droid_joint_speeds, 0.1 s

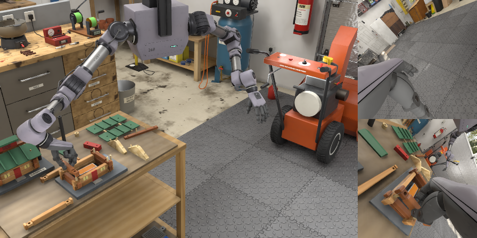R joints 31 50 51 77 -110 -142, 427 -590 860, 32 10 -94, -41 91 -4, 12, tips 15 35 124, 22 62 125, 5 61 125, -12 43 56, -28 40 51. L joints -48 57 117 8 -30 50, 303 443 779, 0 0 -100, -100 0 0, 96, tips 15 12 123, 26 -105 124, 5 -106 125, -16 -106 122, -40 -102 103. Torso joints 444. Base. Camera 1709 -684 1755, -79 37 -49, 43 90 -1

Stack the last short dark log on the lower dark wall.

[0.01, -0.01, -0.03, -0.02, 0.01, -0.02, 1.00, 0.000, 0.000, 0.000, 0.000, 0.000, 0.000, 0.000, 0.000, 0.000, 0.000, 0.000, 0.000, 0.000, 0.000, 0.000, 0.01, -0.01, 0.00, 0.01, -0.01, -0.02, 0.00, 0.000, 0.000, 0.000, 0.000, 0.000, 0.000, 0.000, 0.000, 0.000, 0.000, 0.000, 0.000, 0.000, 0.000, 0.000, 0.000, 0.000, 0.000, 0.00]
